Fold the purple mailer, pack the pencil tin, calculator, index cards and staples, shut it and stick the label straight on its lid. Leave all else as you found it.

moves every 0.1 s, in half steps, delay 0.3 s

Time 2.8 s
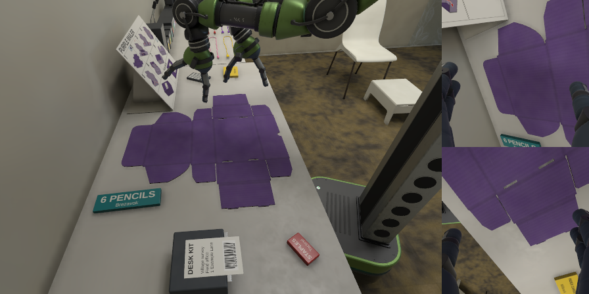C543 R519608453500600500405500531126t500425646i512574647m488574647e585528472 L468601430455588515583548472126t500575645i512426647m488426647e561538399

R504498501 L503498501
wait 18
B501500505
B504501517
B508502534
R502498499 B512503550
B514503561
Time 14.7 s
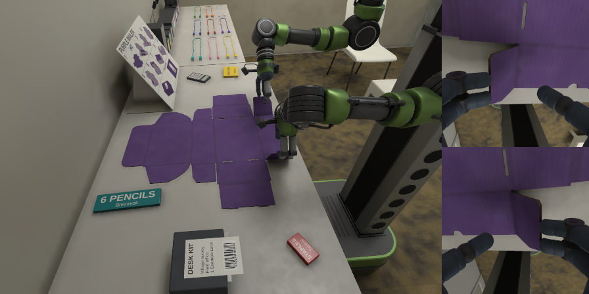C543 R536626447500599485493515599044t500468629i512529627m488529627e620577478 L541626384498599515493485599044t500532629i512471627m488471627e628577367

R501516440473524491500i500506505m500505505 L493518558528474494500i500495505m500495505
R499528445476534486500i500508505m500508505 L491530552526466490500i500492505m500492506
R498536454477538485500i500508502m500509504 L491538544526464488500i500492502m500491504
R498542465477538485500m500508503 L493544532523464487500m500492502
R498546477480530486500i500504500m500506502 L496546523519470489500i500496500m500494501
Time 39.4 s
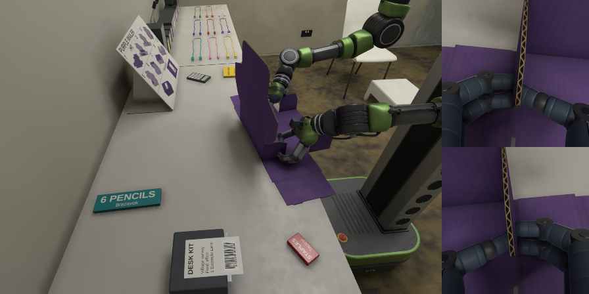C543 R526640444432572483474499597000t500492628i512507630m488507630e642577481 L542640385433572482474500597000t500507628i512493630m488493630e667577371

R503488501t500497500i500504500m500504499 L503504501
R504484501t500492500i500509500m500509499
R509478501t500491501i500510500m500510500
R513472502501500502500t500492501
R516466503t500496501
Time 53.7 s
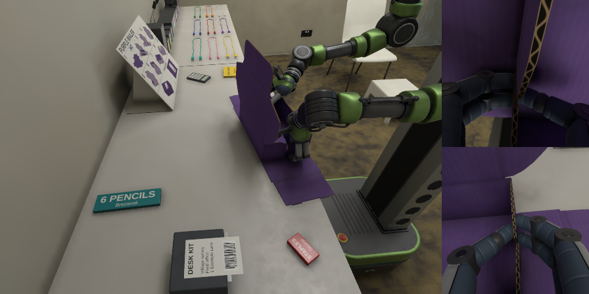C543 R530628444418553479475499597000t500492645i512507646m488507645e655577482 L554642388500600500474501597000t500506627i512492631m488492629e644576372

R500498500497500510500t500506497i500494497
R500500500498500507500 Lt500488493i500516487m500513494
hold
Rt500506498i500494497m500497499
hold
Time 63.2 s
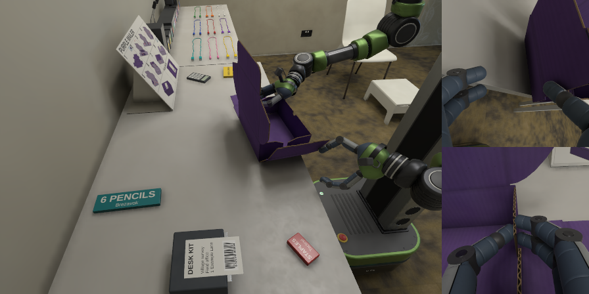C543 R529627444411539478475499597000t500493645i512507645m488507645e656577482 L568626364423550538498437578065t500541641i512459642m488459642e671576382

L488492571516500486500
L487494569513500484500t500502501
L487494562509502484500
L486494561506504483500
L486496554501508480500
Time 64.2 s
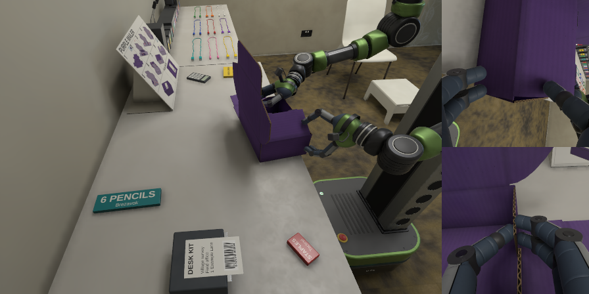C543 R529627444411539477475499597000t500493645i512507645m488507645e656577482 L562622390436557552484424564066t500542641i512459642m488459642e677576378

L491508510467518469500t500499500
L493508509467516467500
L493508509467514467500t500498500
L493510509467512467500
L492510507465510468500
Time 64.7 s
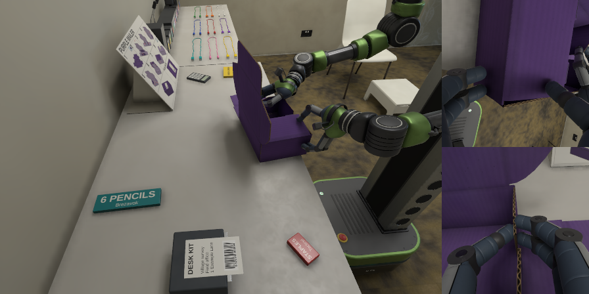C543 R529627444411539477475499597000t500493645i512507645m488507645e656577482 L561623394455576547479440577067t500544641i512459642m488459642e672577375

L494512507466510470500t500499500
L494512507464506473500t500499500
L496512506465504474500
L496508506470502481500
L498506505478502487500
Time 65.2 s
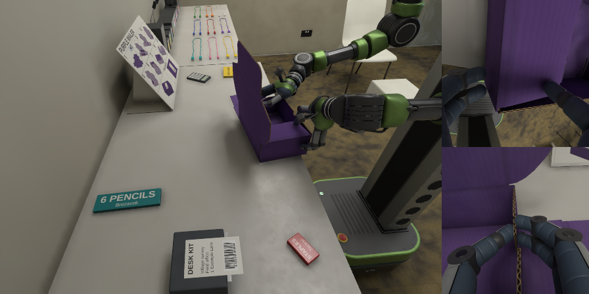C543 R529627444411539477475499597000t500493645i512507645m488507645e656577482 L560626395478593530476465590065t500542641i512459642m488459642e662578372

L499504503486502492500
hold
hold
hold
hold
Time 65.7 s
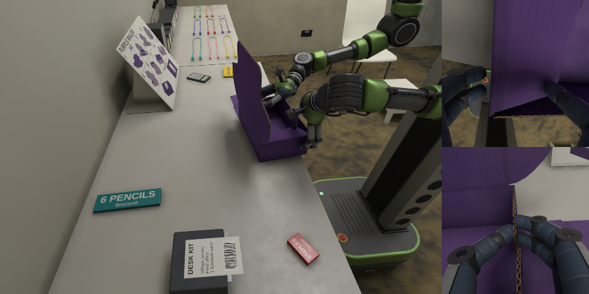C543 R529627444411539478475499597000t500493645i512507645m488507645e656577482 L559628396491599513474485595065t500541641i512459642m488459642e655577372

L502504499497500499500i500508489m500509489
L502510499496500499500i500512488m500512489
L503520497490500497500i500511491m500511491
L502526495486500497500i500498501m500498501
L502532495483500495500t500494499i500498503m500499502
L502534495483500495500i500499502m500499502
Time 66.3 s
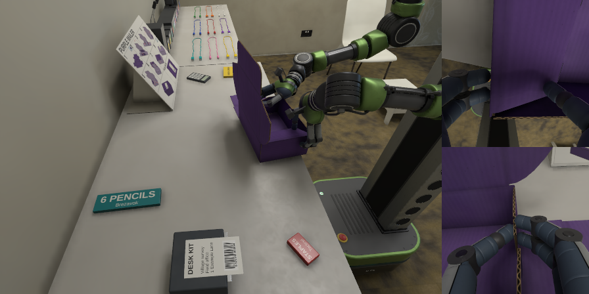C543 R529627444411539477475499597000t500493644i512507645m488507645e656577482 L559628396492599511474487596057t500541641i512467634m488467634e654577372

L502532493486500497500t500495498i500502499m500502499
L502528493489500498500
L502522493i500501499
L502516495496500499500
L500512494497500503500i500500499m500501499
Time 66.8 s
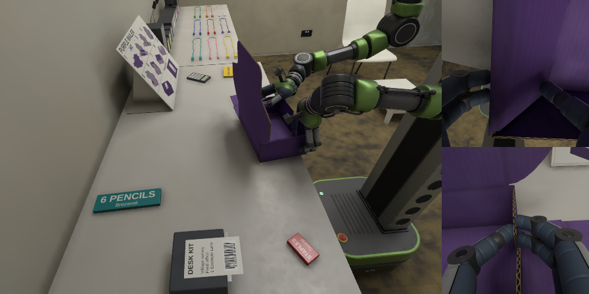C543 R529627444411539478475499597000t500493645i512507645m488507645e656577482 L560634394495600502474497597051t500536639i512468634m488468634e653577372

L495510493498500505500t500499499
L484508491496500512500
L473504491495500517500i500500499
L464502488494500524500t500498499i500501499m500500499
L457500488493500528500
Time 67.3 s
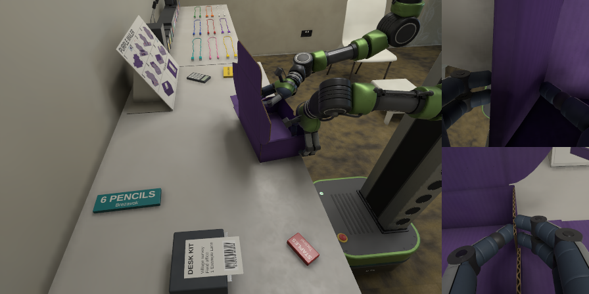C543 R529627444411539478475499597000t500493645i512507645m488507645e656577482 L559637393494600498474500597049t500536638i512469633m488470632e653577372

L452500486492500531500
Rt500526483i500480490m500483492 L450500486491500533500t500497496i500502498m500502498
L453500487490500531500
L464500490493500526500t500497497i500502499m500502499
L478498493t500497498i500502500m500502500
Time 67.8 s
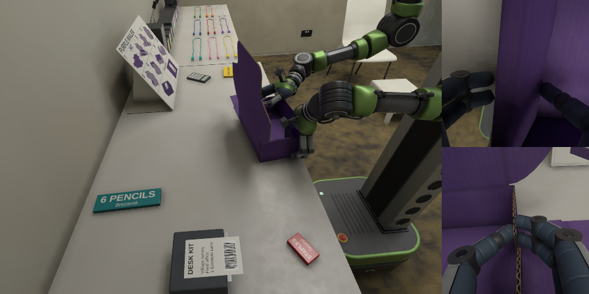C543 R529627444411539478475499597000t500493644i512507645m488507645e656577482 L552638391479598494474500597048t500535637i512470632m488470631e654577372

Lt500497498
hold
Lt500498498i500501500m500501500
R502500499500500500500 Lt500498498i500501500m500502500
Li500501500
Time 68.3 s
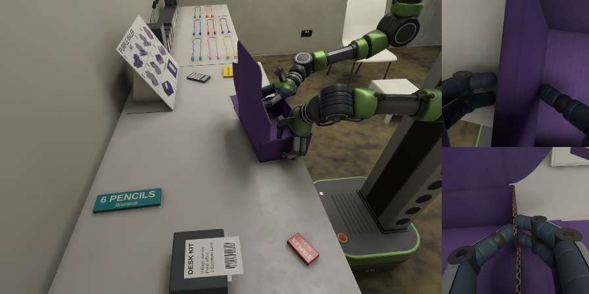C543 R529627444411539478475499597000t500493644i512507645m488507645e656577482 L545638389464593490474501597043t500533633i512473630m488473630e655577372

Lt500497498i500502500
Lt500497498m500501500
Lt500497498m500501500
Lt500496498i500503500m500503500
hold
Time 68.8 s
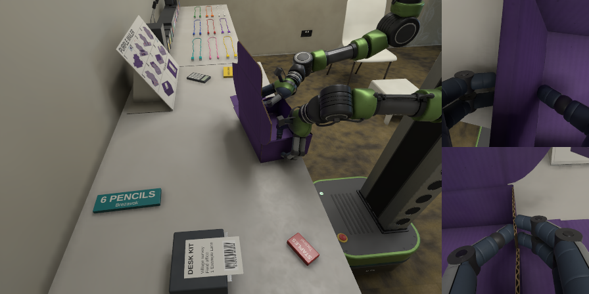C543 R529627444411540478475499597000t500493644i512507645m488507646e656577482 L545638389464593490474501597040t500531631i512474630m488475630e655577372

Li500503500m500503500
L500498500t500496499
L493498498500500506500t500495499i500503499m500503499
Rm500481491 L485496495498500511500i500504499m500504499
L485498495t500495498m500505498
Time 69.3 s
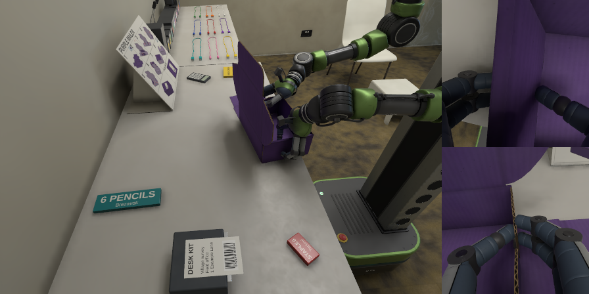C543 R529627444411540478475499597000t500493644i512507645m488507646e656577482 L545638389464593490474501597035t500529629i512477630m488477630e655577372

Lt500495498i500505499m500505499
R502500499 Lt500495498m500505499
Lt500497500m500503500
Lt500499501i500501500m500502500
Lt500500501m500501500
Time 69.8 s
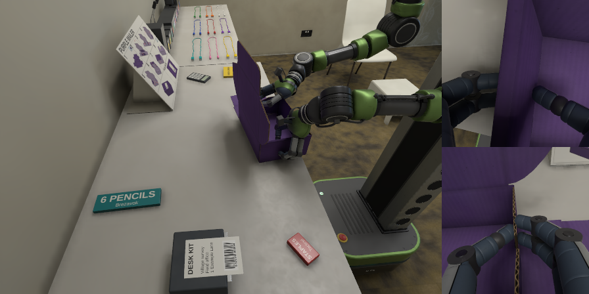C543 R529627444411540478476499597000t500493644i512507646m488507646e656577482 L542638388460591489474500597028t500525628i512480630m488480629e655577372

Lt500497499i500502499m500503499
L502498499t500492496i500506497m500507497
L503500497501500502500
L502500495503500501500t500492497i500508498m500509497
L504500494t500493498i500507498
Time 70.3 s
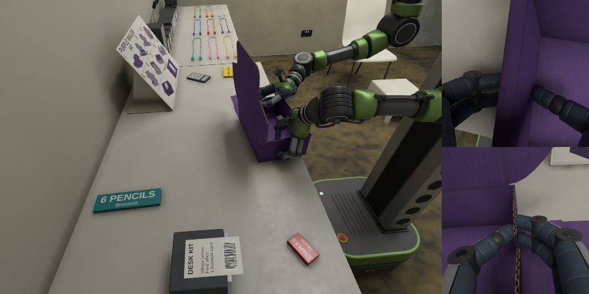C543 R529627444411540478476499597000t500493644i512507646m488507646e656577482 L542638388460591489474500597026t500524628i512481630m488481630e655577372

L504500492505500502500t500492497i500507497m500509497
L505500490510500503500t500490496i500508497
L503498490517500505500m500509496
L504496492521500505500t500489495i500508496m500510496
L504496492524498506500
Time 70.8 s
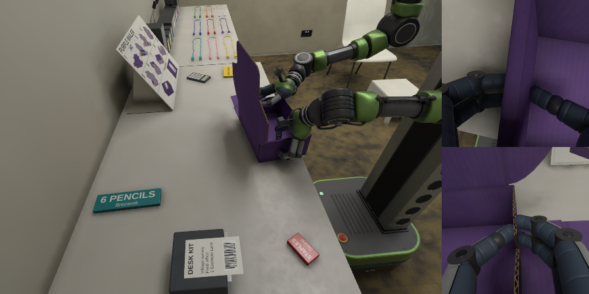C543 R529627444411540478476499597000t500493644i512507645m488507646e656577482 L543638387459591491474498597020t500521628i512485629m488484629e656577372

L504494494526498507500t500487493i500508496
L502494495526498507500t500486493i500508496m500511495
L502494495524500508500i500508496
L501494497522500507500t500485492i500508496m500512495
L501496497t500485492i500509496m500513495
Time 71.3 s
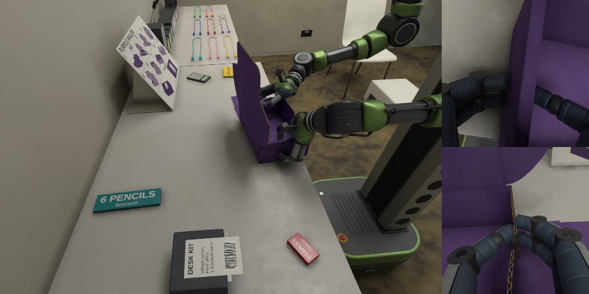C543 R529627444411539478475499597000t500493644i512507645m488507646e656577482 L543637386456589504474483595019t500521628i512486629m488484629e657578372

L500496500503498503500
L500498500492498501500t500486492i500509496m500514495
L500498500483498500500t500486492i500509496m500514495
L500500500477498500500t500485491i500510495m500514494
L501502502475498501500
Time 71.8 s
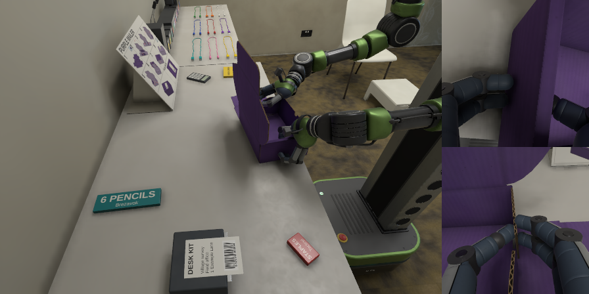C543 R529627444411539477475499597000t500493644i512507646m488507646e656577482 L543637385453587513475473593013t500517628i512489628m488486628e658578371

L501502502477498500500
L500500500481500501500i500511494m500514493
L500500500487500500500
hold
L503498501
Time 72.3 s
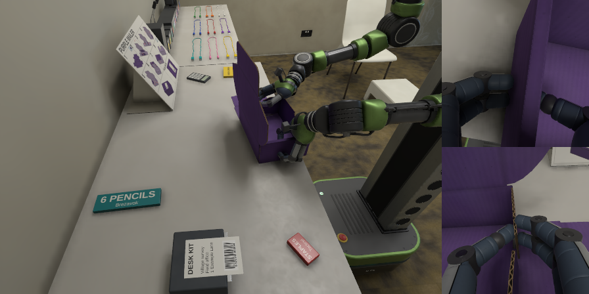C543 R529627444411539478475499597000t500493644i512507646m488507646e656577482 L542638385453588497474489596008t500514627i512490629m488488629e659578372

Lt500488494i500511494m500513494
L503498501
hold
Lt500490494i500510494m500512494
L501498502499500503500t500493497i500507496m500509496
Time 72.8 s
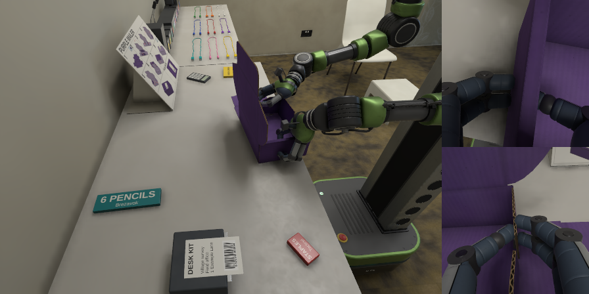C543 R529627444411539478475499597000t500493644i512507646m488507646e656577482 L542638385453588493474494596005t500513626i512492629m488490629e659578372

L503498501494502507500t500497499i500505497m500507497
L503496501489504510500t500499500i500503498m500505498
L503496501482504515500t500500501m500504498
L503498501479504518500t500500501i500502499
L503500501479504518500t500500501i500501499m500502499
L503504501482504515500
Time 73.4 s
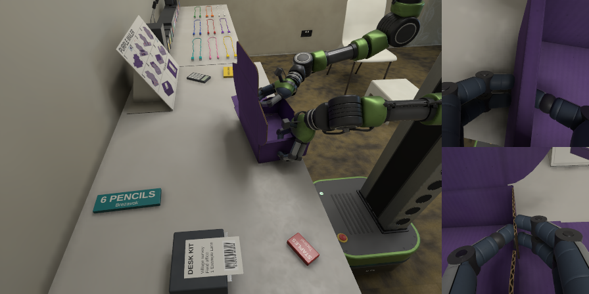C543 R529627444411539478475499597000t500493644i512507646m488507646e656577482 L542637385450586491476496597006t500514628i512492630m488491629e660578372

L503508501489504510500t500501500
L501512502m500501500
L503518501
L503522501498500501500i500501499
L502528499
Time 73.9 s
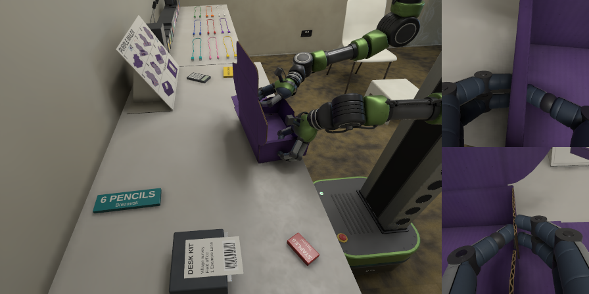C543 R529627444411539478475499597000t500493644i512507646m488507646e656577482 L542637384442579482478506597007t500515629i512490630m488491629e663577371

L502532499t500499499i500501500m500500501
L504534499
Li500501500
hold
L501524497i500501500m500501499
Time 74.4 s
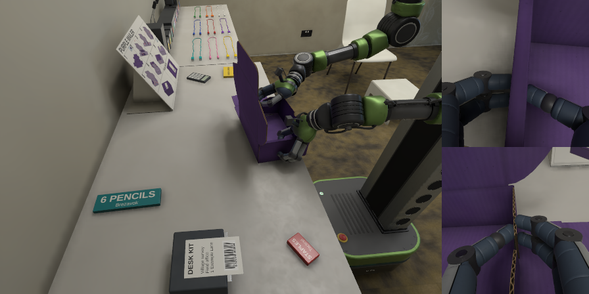C543 R530627444411539478475499597000t500493644i512507646m488507646e656577482 L542638385443580483478506597008t500515629i512490630m488490630e662577372

L501518497
L501510497
L501502497
L501498497
L502498499
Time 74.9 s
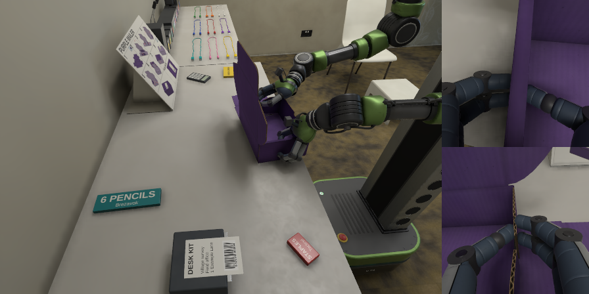C543 R530627444411539478475499597000t500493644i512507646m488507646e656577482 L542639385444581483478506597008t500515628i512490630m488490630e662578372

L502498499m500501500
hold
hold
hold
hold
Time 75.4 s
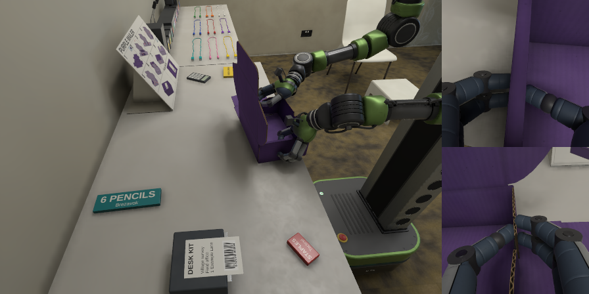C543 R529627444411539478475499597000t500493644i512507646m488507646e656577482 L542638384442580482478506597008t500515628i512490630m488490630e663578371

Li500501500m500500499
Lt500502500i500498500m500498500
Lt500503500i500497500m500497500
L502502499t500505500i500495500m500496500
Lt500508500i500490500m500490500
Lt500505501
Lm500493500
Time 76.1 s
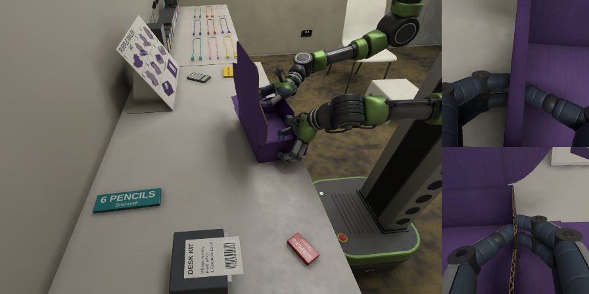C543 R529627444411539478475499597000t500493644i512507646m488507646e656577482 L542638385442579482478506597012t500517628i512488630m488488630e663578371

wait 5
L502502499
Rt500525484m500481490 L500500500501500504500
L499498498503500503500
L497496497506500504500
L494494496508500504500
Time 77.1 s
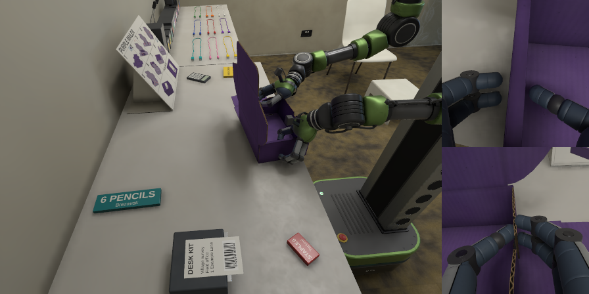C543 R529627444411539478475499597000t500493644i512507646m488507646e656577482 L542638385442579482478506597027t500523629i512478631m488478630e663578371

L494494496508500504500
L493492498508500504500
L495492498507500502500
hold
L499496498504500501500
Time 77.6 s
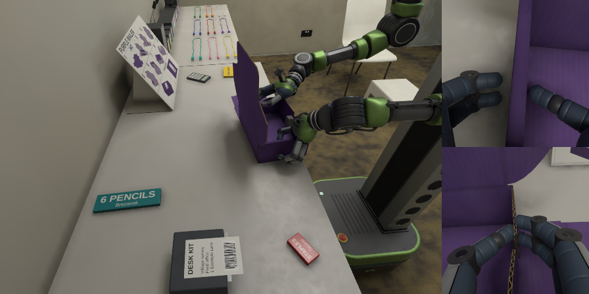C543 R529627444411539478475499597000t500493644i512507646m488507645e656577482 L541637384440579485478502598027t500523629i512478631m488478630e663578372

hold
hold
hold
hold
R502498499500500500500
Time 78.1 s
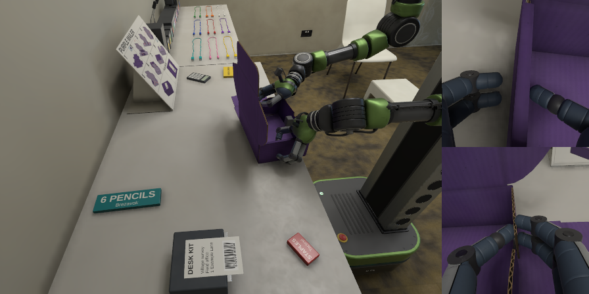C543 R529627444411539478475499597000t500493644i512507646m488507645e656577482 L540636384440579488478499598027t500523629i512478631m488478630e663578372

R502498499501500497500
R502496499502500493500
R500494500502500489500
R500494500503500486500
R500494500503500484500
R502496499502500487500
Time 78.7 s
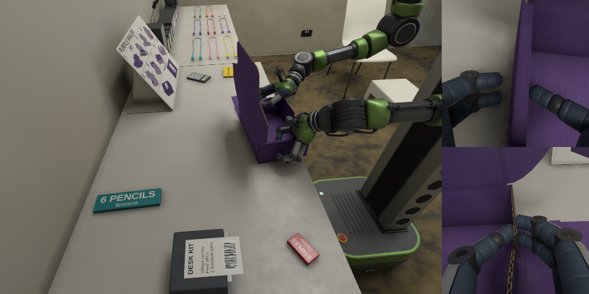C543 R529627444412541478475499597000t500493644i512507645m488507646e656577482 L540636384440579488478498598027t500523629i512478631m488478630e663578372

R503496501501500491500
hold
R503498501501500497500i500481491m500480490
hold
hold
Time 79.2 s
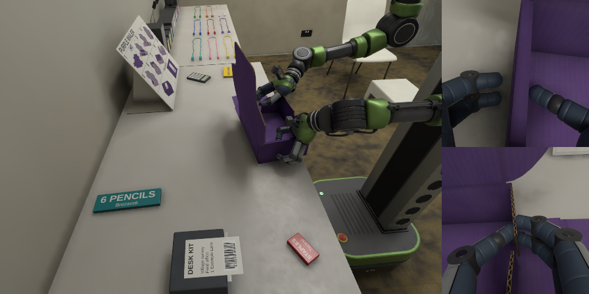C543 R529627444415549479475500597000t500493644i512507645m488507646e655577482 L540636384440579488478498598027t500523629i512478631m488478630e663578372

hold
Rt500521488i500485493m500484492
Rt500513495i500492498m500491497
Rt500489504i500518506m500514504
Rt500458507i500550506m500549505
Rt500436501i500559501m500559501
Rt500447497i500548495m500544498
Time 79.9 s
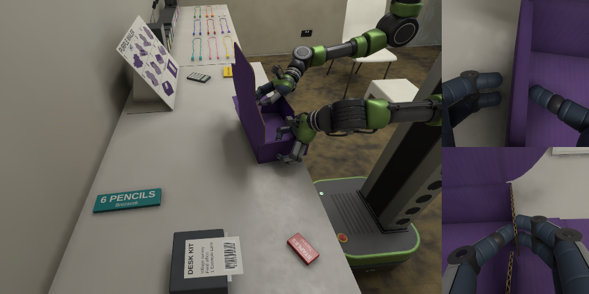C543 R529627444416550479475500597000t500493645i512508646m488508646e655577482 L540636384440579488478498598027t500523629i512478631m488478630e663578372

Rt500470494i500526494m500526495
Rt500487496i500513496m500514496
hold
R502498499t500502499i500497499m500499498 Lt500496500i500504500m500504500
R504492501t500511500i500488500m500490500 Lt500495500i500505500m500505500
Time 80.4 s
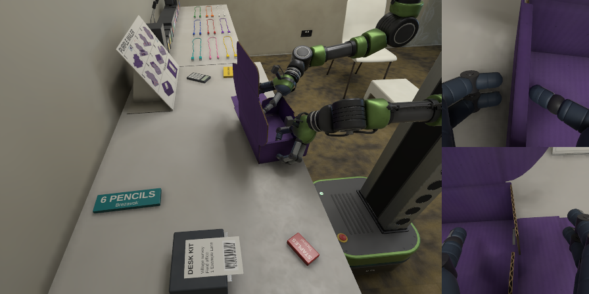C543 R529627444416550479475500597123t500429647i512570648m488568649e655577482 L540636384440579488478498598027t500523629i512478631m488478630e663578372

R506482500t500512500m500489500 L500500500t500495500i500505500
R511468502t500511500i500489500m500489500 L497500499t500495500i500505500m500505500
R516454503t500510499i500489499m500490499 L497502499t500495500i500505500m500505500
R521442505t500511500i500489500m500490500 L497504499t500495500i500505500m500505500
R524436506t500511500i500489500m500489500 L499506498t500495500i500505500m500505500
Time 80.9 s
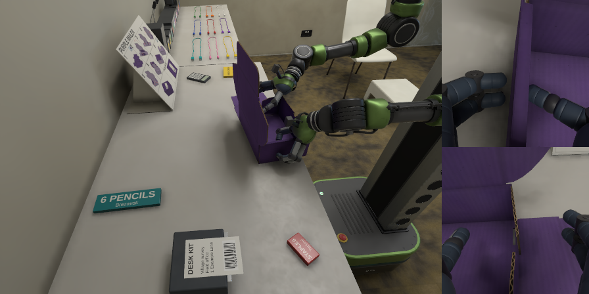C543 R530625444416550479475500597108t500437646i512562647m488562647e656577482 L540636384440579488478498598018t500518629i512483631m488483630e663578372

R528440511498498501500t500512498i500488496m500488498 Lt500501500i500505500m500505500
R529446521t500510495i500490495m500489495 L502506499t500499500i500501500m500500501
R533464537496496499500t500509500i500493501m500494500 Lt500493496i500504498m500504498
R534478552494494500500t500503497i500498498m500498497 Lt500486491i500508495m500508495
R539494565492494501500t500507499i500494499m500494500 Lt500483487i500512492m500512492
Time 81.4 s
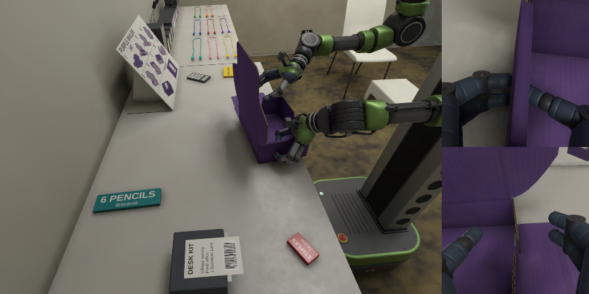C543 R534614446416550478475500597073t500454645i512544645m488545646e661577483 L539637384440579488478498598008t500514630i512489631m488489631e662578372

R541504572492494501500t500514497i500488497m500488498 Lt500485489
R542510574492494501500t500502500i500499500m500498500 L500500500499504503500t500485490i500513493m500513493
R544514573492496501500t500494499i500505499m500504498 L496500501499506503500
R544518573m500507499 L492500503501512502500
R543520571494500502500t500494499 L486500503501516502500
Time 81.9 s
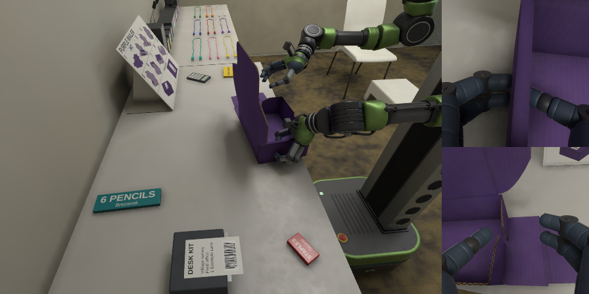C543 R540611455417549474472504596054t500465642i512535642m488536643e667576480 L539638384440579488478498598004t500511628i512490630m488489630e661578372

R543524571494502502500i500502500 L484500504501518502500
R544528569494504502500 L482500504501518502500
R544532567496508501500 L483500506501520502500
R545536564498510501500 L483500506501520502500
R545540560498512501500 L483500506501520502500
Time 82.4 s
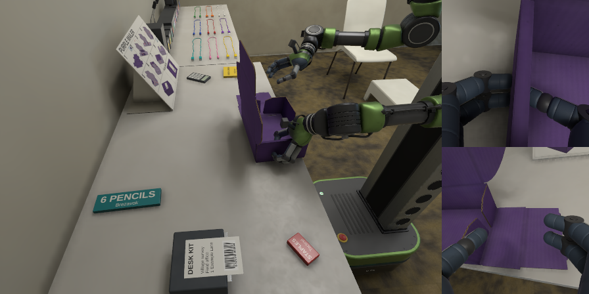C543 R549616471417547470470509595064t500459641i512540642m488540642e669575474 L537638384439579493487498599004t500511628i512490630m488490630e659578372

R545544558499514503500 L486500507501520502500
R545548552501516502500 L484500508501518502500
R544554546501520502500 L486500507501518502500
R543556537503520501500 L489500506
R541556530503520501500 L493500505501510502500
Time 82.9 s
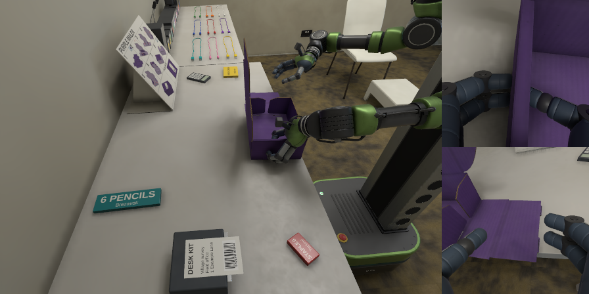C543 R558623484414545475477510597065t500458641i512540642m488540642e669575469 L534638386439579502501498600004t500511628i512490630m488490630e653577371

R534548522503518501500
R524536513503514501500
R514520508
R508510504
hold
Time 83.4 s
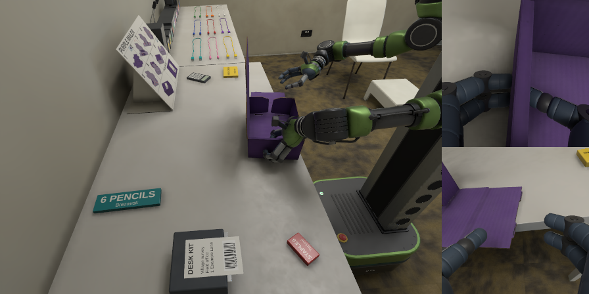C543 R565634491411544486489509599065t500458641i512540642m488540642e669574463 L532638387439579506508498600004t500511628i512490630m488490630e649577371

hold
hold
R504504499 L502502499t500486492i500511494m500512493
R510510498501500502500 L502504499t500489494i500510495m500510494
R519520499499500504500 L502508499t500491495i500508496m500508495
R525532499 L500510500t500492495i500507496
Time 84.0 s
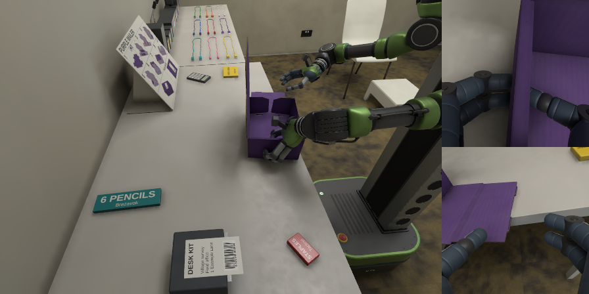C543 R567636492411544489492508599065t500458641i512540642m488540642e670573462 L532638387439579506508498600004t500511628i512490630m488490630e649577371

R525542499499500504500 L500514500t500493496m500507496
R521548499499500504500 L500518500t500493497i500506497m500506497
R508546499 L502522499t500494497
R494540500 L502524499t500493496i500505498m500505498
R475528503
